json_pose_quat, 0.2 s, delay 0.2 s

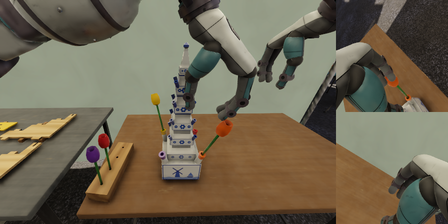R 727 -233 1143, 1 0 -100, 98 17 1, 49, tips 21 23 153, 29 93 154, 6 93 154. L 542 -25 1119, 14 21 -97, -4 98 20, 52, tips 21 -22 153, 30 -94 154, 5 -95 155. Head 10 28. Camera 271 15 1244, 87 15 -47, 17 -98 0
{"right": {"position": [0.727, -0.233, 1.143], "rotation": [0.002, 0.643, 0.766, 0.002], "gripper": 0.049, "thumb": [0.021, 0.023, 0.153], "index": [0.029, 0.093, 0.154], "middle": [0.006, 0.093, 0.154]}, "left": {"position": [0.542, -0.025, 1.119], "rotation": [0.070, -0.015, 0.992, 0.103], "gripper": 0.052, "thumb": [0.021, -0.022, 0.153], "index": [0.030, -0.094, 0.154], "middle": [0.005, -0.095, 0.155]}, "head": [0.175, 0.490]}

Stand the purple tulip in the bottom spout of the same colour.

{"right": {"rotation": [0.003, 0.643, 0.766, 0.002], "gripper": 0.050}, "left": {"position": [0.522, 0.079, 1.100], "rotation": [0.043, -0.059, 0.995, 0.075], "middle": [0.006, -0.095, 0.155]}, "head": [0.174, 0.492]}
